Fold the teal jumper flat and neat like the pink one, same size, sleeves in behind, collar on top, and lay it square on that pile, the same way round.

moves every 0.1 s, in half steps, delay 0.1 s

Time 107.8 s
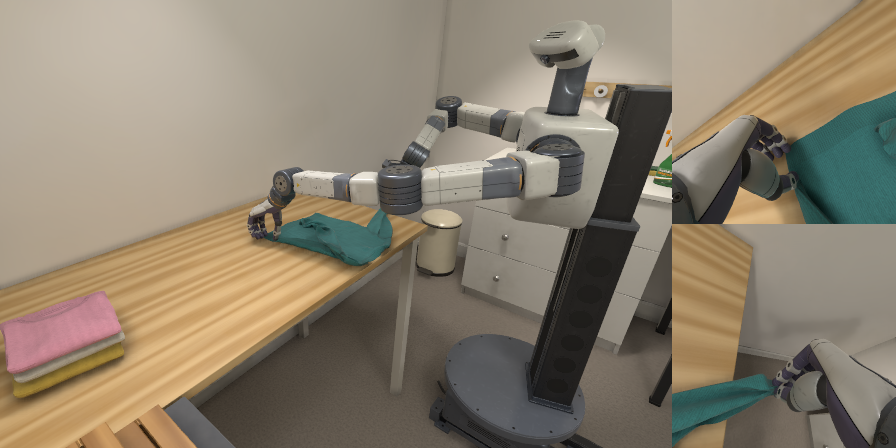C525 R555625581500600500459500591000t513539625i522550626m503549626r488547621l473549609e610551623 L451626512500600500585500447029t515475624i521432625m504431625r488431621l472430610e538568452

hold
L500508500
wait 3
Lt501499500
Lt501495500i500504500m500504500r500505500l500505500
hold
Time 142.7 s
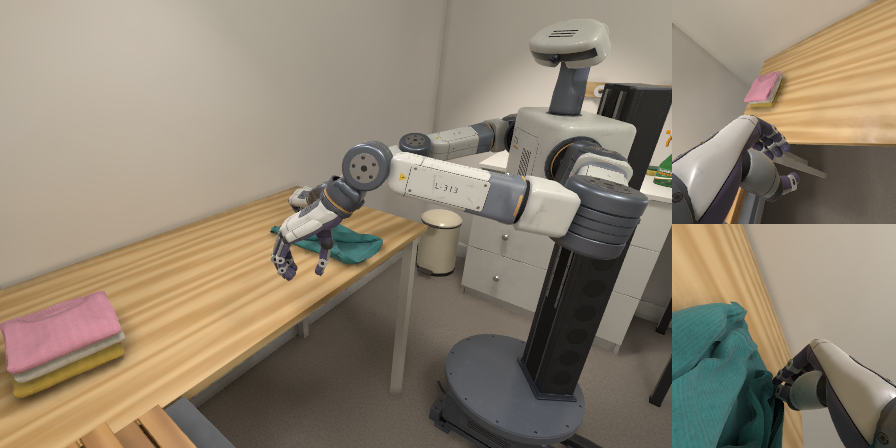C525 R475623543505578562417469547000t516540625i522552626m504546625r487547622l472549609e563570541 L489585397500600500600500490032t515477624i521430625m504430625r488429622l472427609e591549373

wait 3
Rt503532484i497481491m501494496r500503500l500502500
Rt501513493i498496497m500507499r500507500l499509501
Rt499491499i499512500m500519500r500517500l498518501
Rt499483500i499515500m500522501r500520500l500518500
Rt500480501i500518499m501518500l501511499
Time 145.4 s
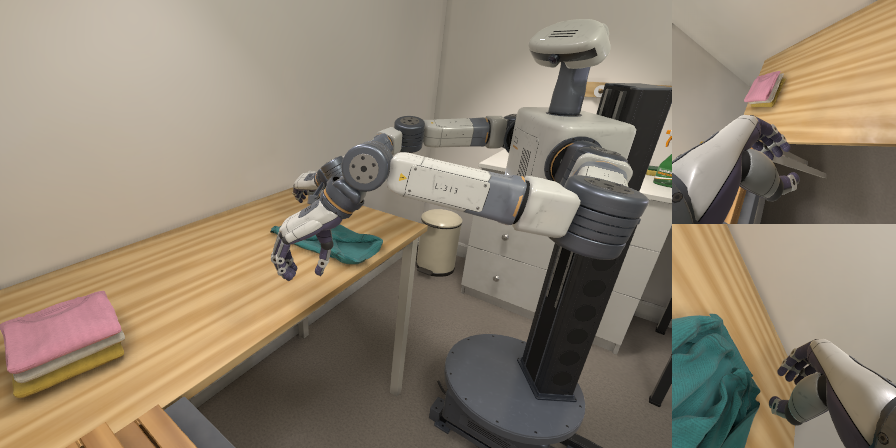C525 R482608540499587550412475541031t515524624i521570625m504569625r487570622l472572610e561557565 L489585397500600500600500490032t515477624i521430625m504430625r488429622l472427609e591549373

R574472496472478497500
R579474496469478497500
R581478492472480497500
R579480489477480494500
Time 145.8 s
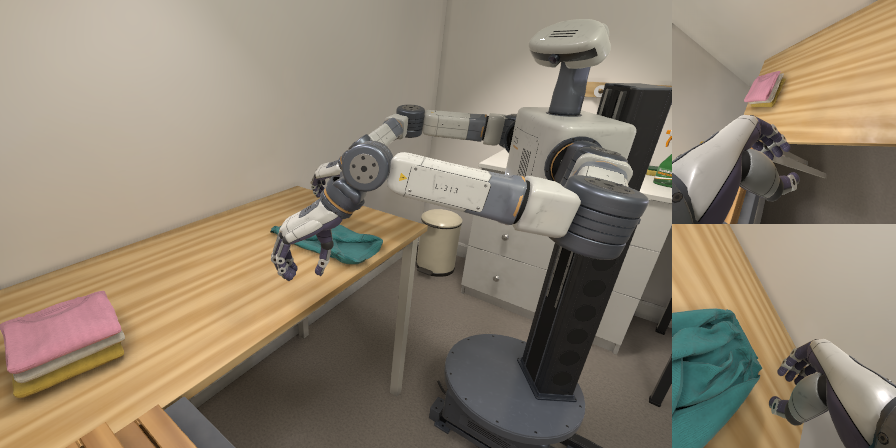C525 R498603538493595530406483531031t515524624i521570625m504569625r487570622l472572610e567552588 L489585397500600500600500490032t515477624i521430625m504430625r488429622l472427609e591549372

R579480481480478492500
R580482476480480492500
R585482473482480491500
R588484470482480491500
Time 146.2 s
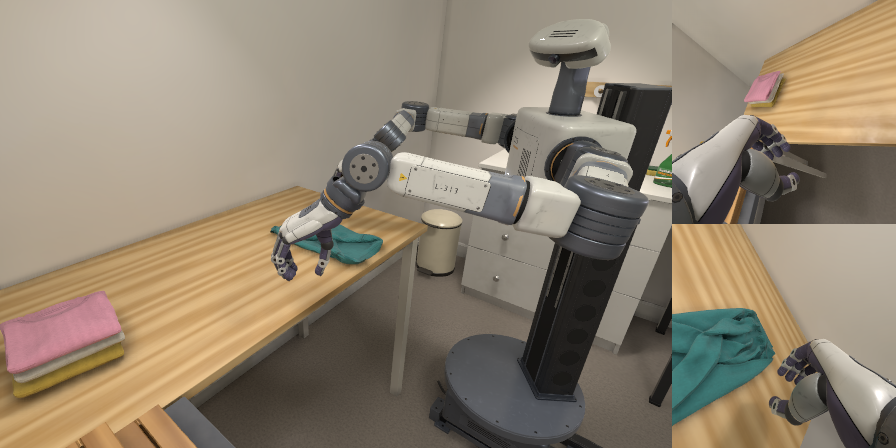C525 R516598533494599516402492517031t515524624i521570625m504569625r487570622l472572610e573551599 L489585397500600500600500490032t515477624i521430625m504430625r488429622l472427609e591549372

R590486469483480492500
R584490468484482491500
R576492469486484493500
R558494476488488493500
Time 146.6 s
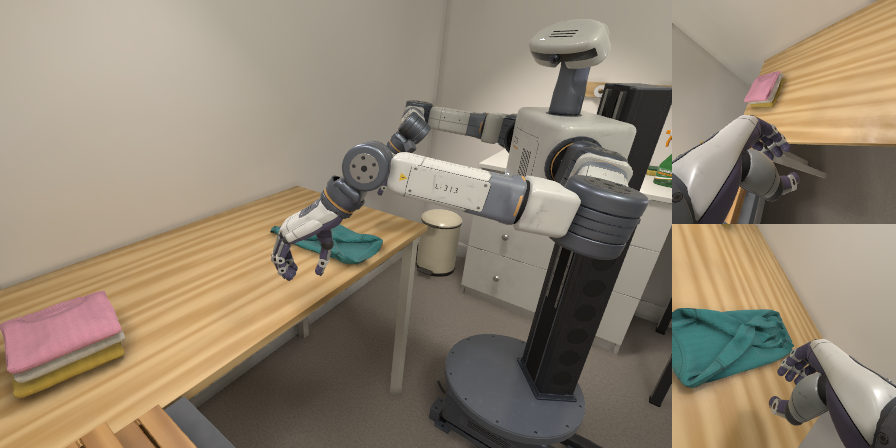C525 R534596526498600503400498504031t515524624i521570625m504569625r487570622l472572610e577551605 L489585397500600500600500490032t515477624i521430625m504430625r488429622l472427609e591549373

R542496484492492496500
R521500491
R505502497499498498500
hold
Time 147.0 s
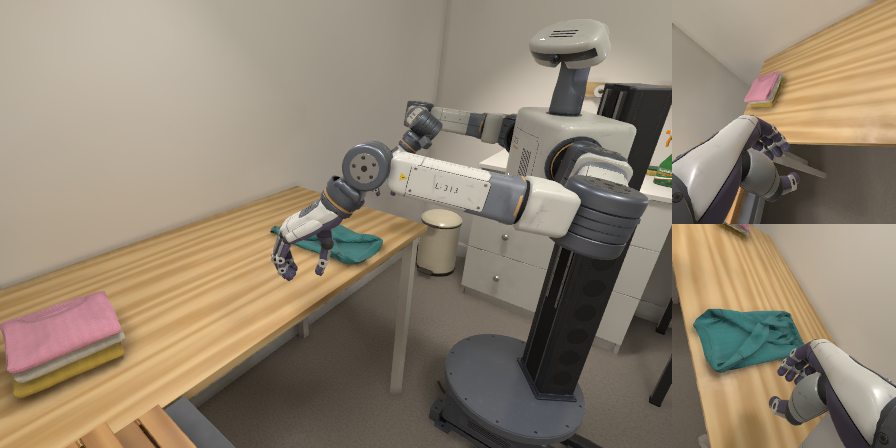C525 R540595523500600500400500500031t515524624i521570625m504569625r487570622l472572610e577551606 L489585397500600500600500490032t515477624i521430625m504430625r488429622l472427609e591549373

hold
R499502496500502500500t500502500r500498500l500498500 L503502515500506500500t500497500i500501500m500501500r500503500l500503500
R499506488500504500500t501509498i500496499m500498499 L508504533502514499500t500490498i500505499m500503499
R498512482497506499500t500504500i500499500m500499500 L510508548502520499500t500496499i500502499m500501499
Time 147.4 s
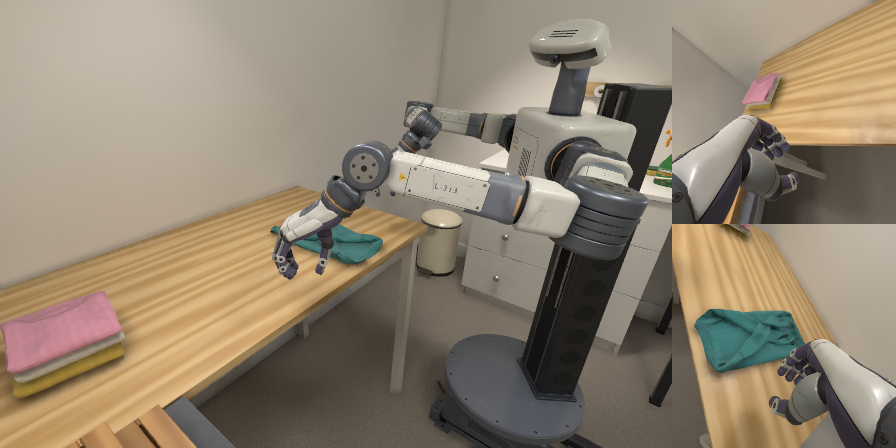C525 R540596522500600500400500502027t515526624i521569625m504569625r487568622l472570610e577551605 L489585400500600500599500485027t515473624i521431625m504431625r488431622l472430609e591549373

R495516477497506499500t501510497i500495499m500497499 L514512561502526499500t501490498i500505499m500503499
R495518474497506499500t500499500i500501500m500500501 L516514571502532499500t500500501i500500501m500500501
R496518472497508499500t500506499i500497500m500498500 L519516576504534499500t500495499i500503500m500502500
R496520472498510501500t499497501i500502500m500501500 L521520579504534499500t499507502i500498501m500500501e490500507
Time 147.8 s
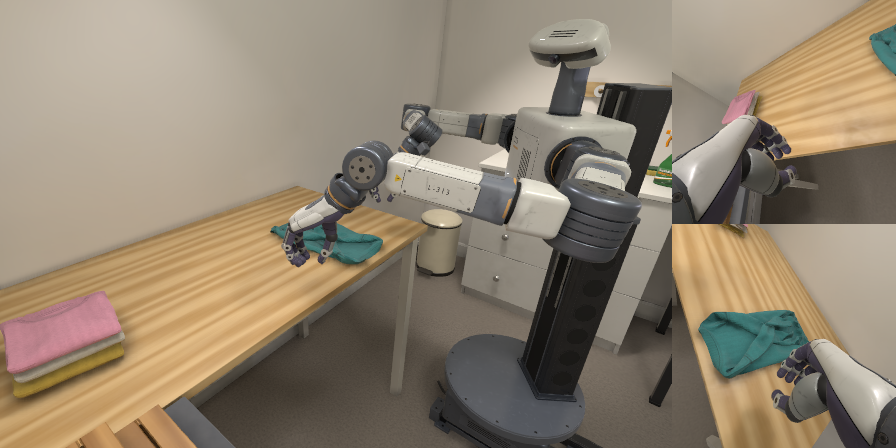C525 R539599517500600497400500507020t516532623i521567625m504567625r487568622l472570610e573553600 L493588415501600501593499464020t516468623i521434625m504433625r488432622l472430609e590551373

R496520472498508501500t500503500i500498500m500498500 L523522578503534498500t499506501e487504509
R495520474496508501500t500493502i500501501m500501501 L526522579503534498500e483510511
R495520474496508501500i500501501 L526526579504534499500t500502500e483512511
R497520473497508499500m500501500e485522469 L527526578504534499500e482512512
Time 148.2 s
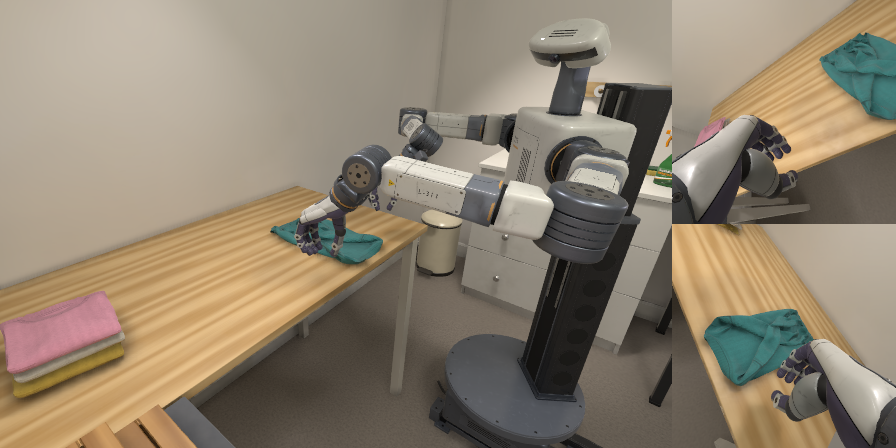C525 R538604511500600495401500513023t515528624i521567625m504567626r487568622l472570610e569556593 L498594432503600503581500441026t515474624i521433626m504433626r488432622l472430609e587553375

R497518473498508501500e487518473 L529528577503532498500e481510515
R498518475497506502500 L534532581502530496500
R498516475496504501500 L535532582502530496500
R498516475497506499500 L535536582503530498500
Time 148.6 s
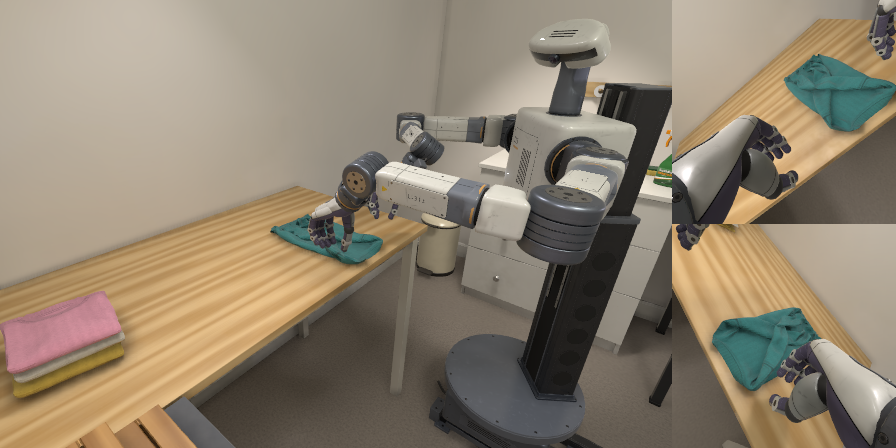C525 R537608505499600493402500518026t515527625i521567625m504567625r487568622l472570610e567560588 L505600450506600504565499424026t515474624i521433626m504433626r488432622l472430609e582555379

R500518474497506499500 L536542579503530498500
R496522476497506502500 L534546573502530496500e471520529
R496526479497504502500 L530550567502530496500e473516528
R495532484497504499500 L522552555502528499500e474524529
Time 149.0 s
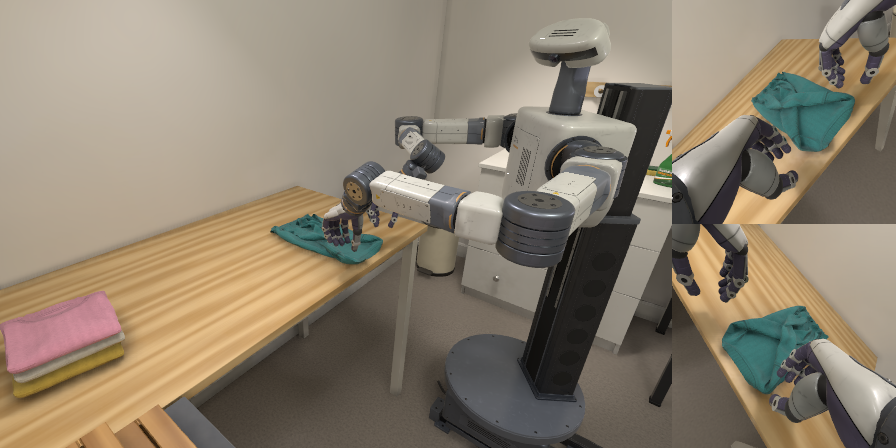C525 R537612500498600491402500522026t515527625i521567625m504567625r487568622l472570610e565563582 L513610466509600504545500411026t515474624i521433626m504433626r488432622l472430609e576559385

R494536487497504499500 L517552539502522499500e479530526
R493536490498504501500 L512548528502518499500e488522518
R498538494 L510544519500514500500
R498522497 L504524509
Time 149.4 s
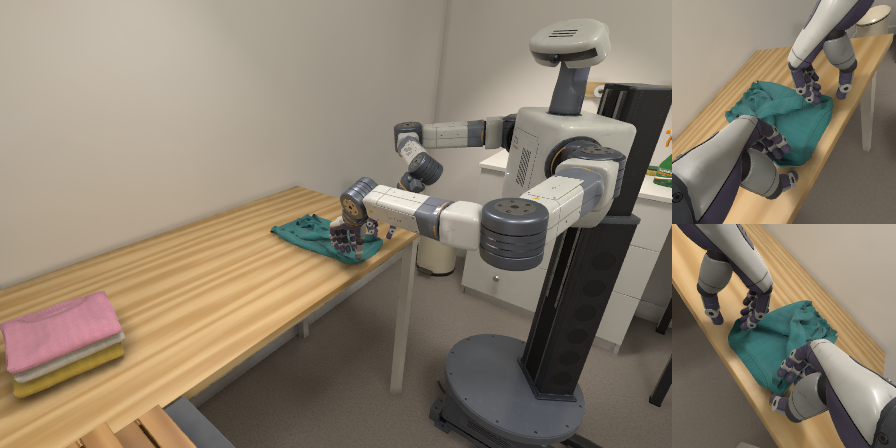C525 R536620497498599490403500525026t515527625i521567625m504567625r487568622l472570610e565567580 L515620473510599503532500405026t515474624i521433626m504433626r488432622l472430609e572565389

hold
hold
hold
hold
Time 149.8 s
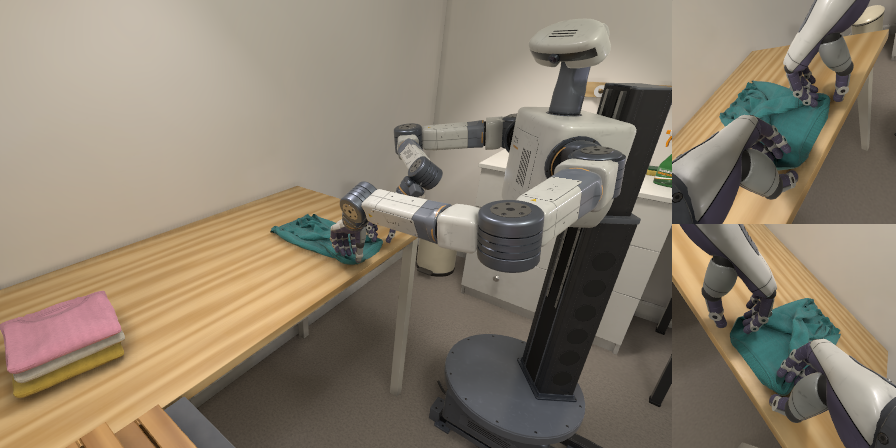C525 R535621497498599490403500524026t515527625i521567625m504567625r487568622l472570610e565568579 L515621473509600503532500405026t515474624i521433626m504433626r488432622l472430609e572565390

hold
L499498503
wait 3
R498506501 L500506500
R497516502 L498516501
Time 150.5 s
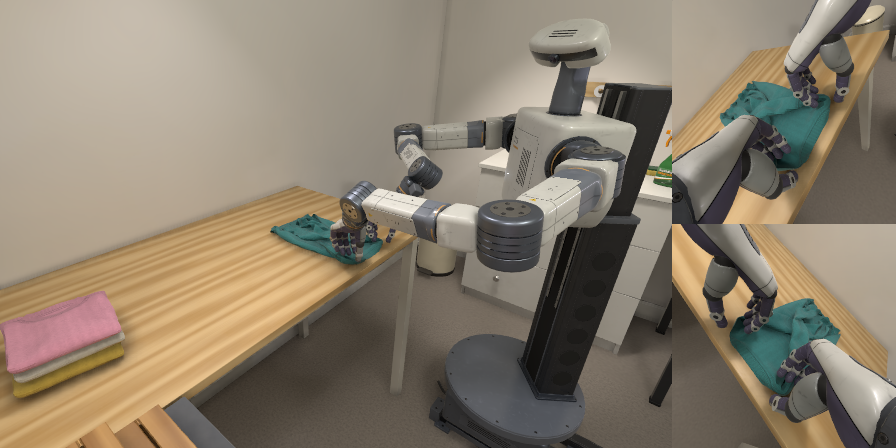C525 R535621497498599490403500524026t515527625i521567625m504567625r487568622l472570610e565568580 L515621474509600503532500405026t515474624i521433626m504433626r488432622l472430609e572565390

R498522504 L498524501
R498522501 L500524500
R500518500 L500518500
R500512500 L500510500
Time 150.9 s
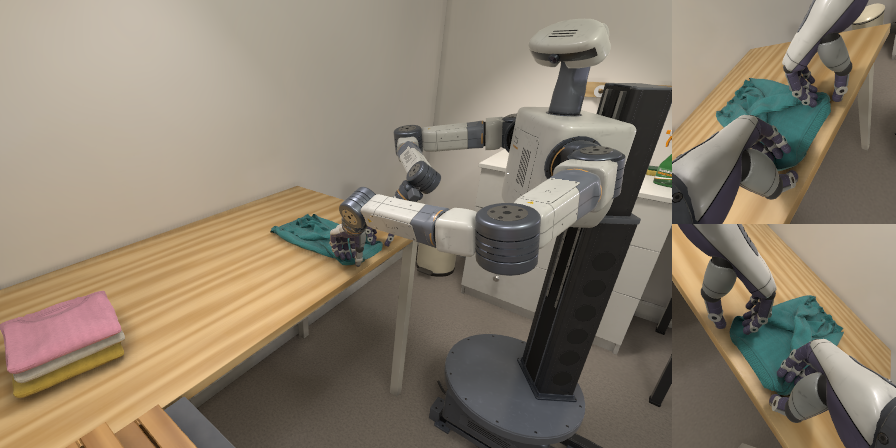C525 R535626498498599490403500525026t515527625i521567625m504567625r487568622l472570610e565570580 L515626474510599503532500405026t515474624i521433626m504433626r488432622l472430609e572567390

R500506500 L500506500
L500506500
hold
R500504500 Lm500499500
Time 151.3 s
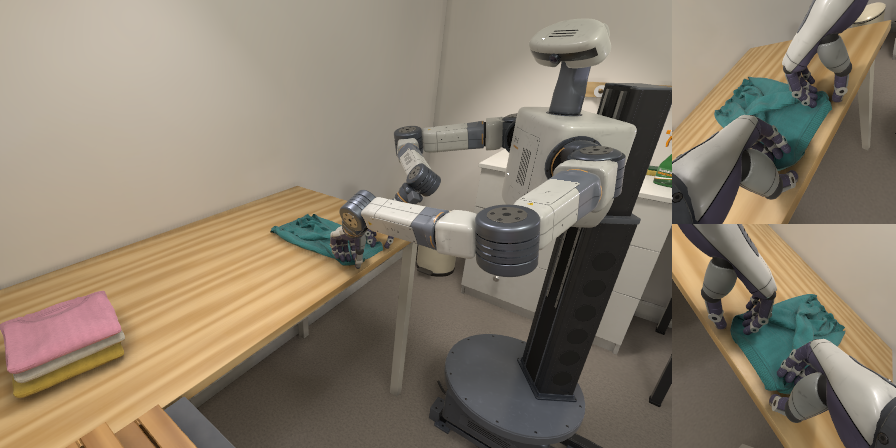C525 R535626498497599490403500525025t515527625i521567625m504567625r487568622l472570610e565570580 L515626474509600503532500405026t515473624i521433626m504433625r488433621l472430609e572568391

L501504497
Rm500501501
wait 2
Rt500506500i500495500m500496501r500495500l500495500 Lt500495500i500506500m500504500r500505500l500505500
hold
Rt500506500i500494500m500495500r500495500l500494500 Lt500495500i500507499m500504500r500505500l500505500
Rt500506500i500494500m500495500r500495500l500494500 Lt500496500i500507499m500504500r500505500l500505500
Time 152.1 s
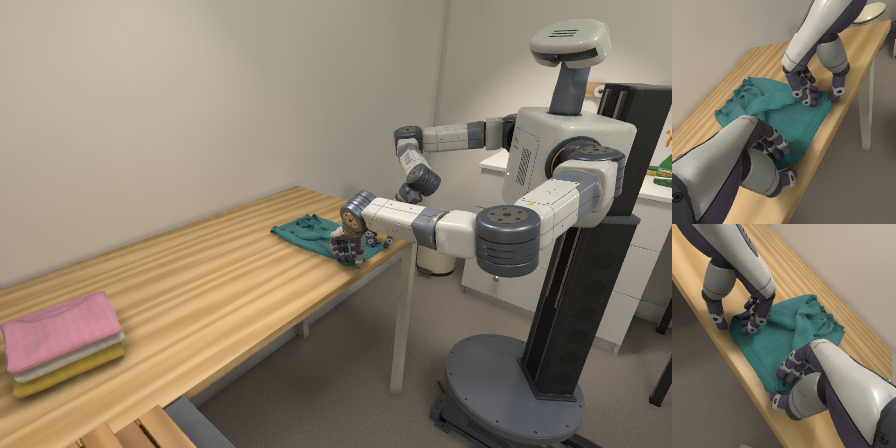C525 R535626498497599490403500525017t515531625i521563626m504563625r487563622l472565610e565570580 L515626474509600503532500405018t515469624i521438626m504436625r488436621l472435609e572568390

Rt500505500i500494500m500495500r500495500l500494500 Lt500496500i500506500m500504501r500505500l500505500
Rt500506499i500494499m500496500r500495500l500494500 Lt500496500m500504500r500505500l500505500
Rt499506499i500493499m500496500r500495500l500494500 Lt500496500i500505500m500504500r500505500l500505500
Rt499506500i500494500m500496501r500495500l500494500 Lt500495500i500506500m500505500r500505500l500505500
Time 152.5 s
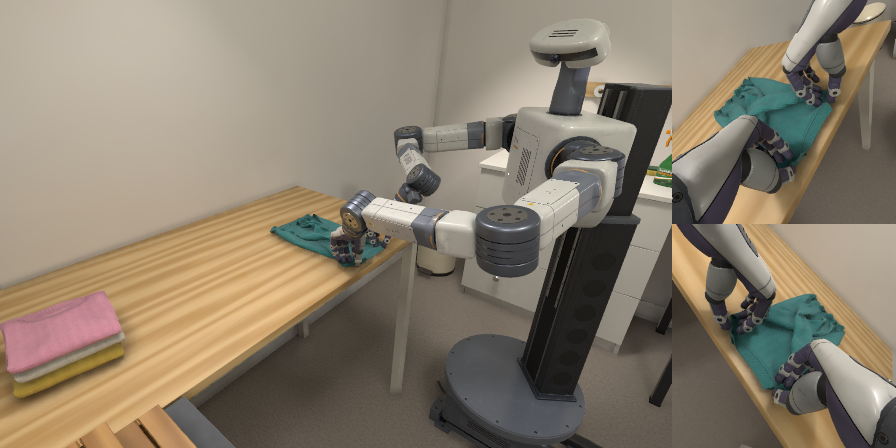C525 R535626498497599490403500524005t516537625i521557625m504558625r487558622l472558610e565570580 L515626474509600503532500405008t515465624i521444626m504441625r488442622l472441609e572568390

Rm500496501r500494500l501494500 Lt500495500i500506500r500505500l501505500
R502504499t500506499i500494499m500496500r500494500l501494499 Lt500495500i500507499m500504501r500505500l501505500
Rt500508499i500492498m500495500r500494500 L499506498t500493499i500507498m500505500r500505500l500505500
Rt500508499m500495500 Lt500494499m500505500r500505500l500505500
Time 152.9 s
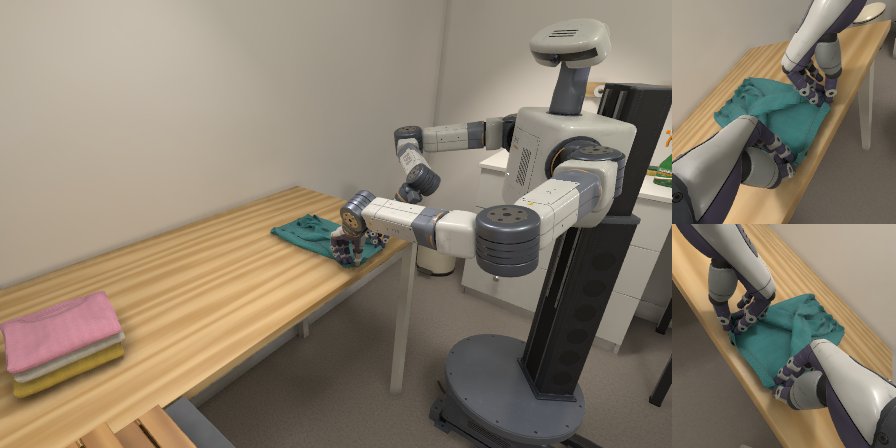C525 R535626498497599490403500525000t515539626i521553626m504553625r487551622l473550609e565570580 L515626474509600503532500405001t515463626i521448626m504445626r488447622l473447609e572568391

Rt500503499i499497499m500495500 L501506497t500497499i500503499m500506500r500505500
R502504499t501511497i499494498m500498499 L501504497m500506500
Rt502527491i498485494m501493497 Lt501487496i499507497m500502498
Rt504540483i497480491m501490495r500499500 Lt502473490i498514494m501504496
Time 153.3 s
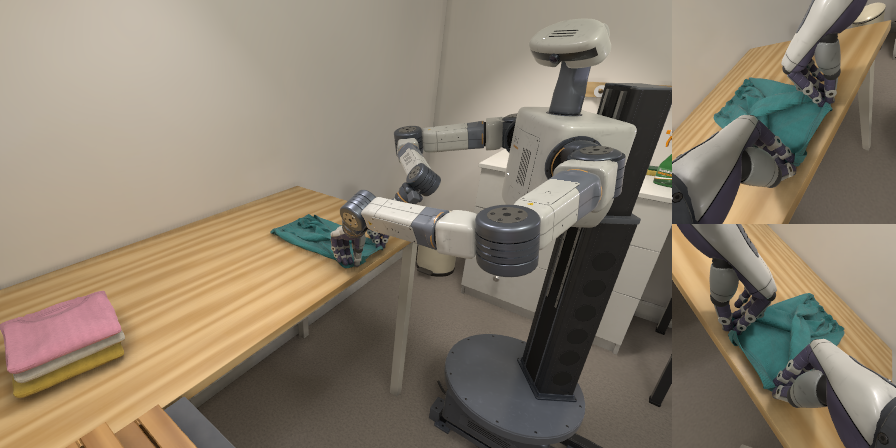C525 R535626498497599490403500525000t514538626i521551626m504550626r487548622l473549609e565570580 L515626474509600503532500405000t515464626i522450626m504451626r488452622l472451609e572568390

Rt505543479i496477489m501489494 Lt504461482i497520491m501507495
R500504500i496479490m501488494 Lt505459479i497521489
Li496521490
hold
